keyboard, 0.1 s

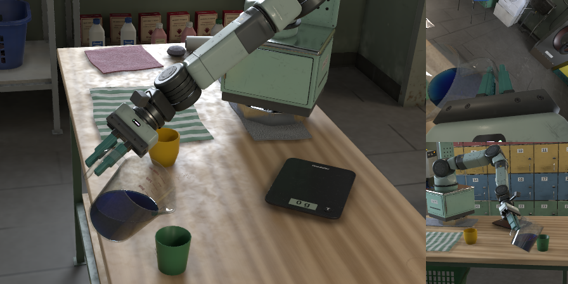R -184 663 1128, -65 51 -56, -75 -51 41, 13. Camera 829, 3 47 88, 100 -6 0

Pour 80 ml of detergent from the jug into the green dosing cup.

> x13
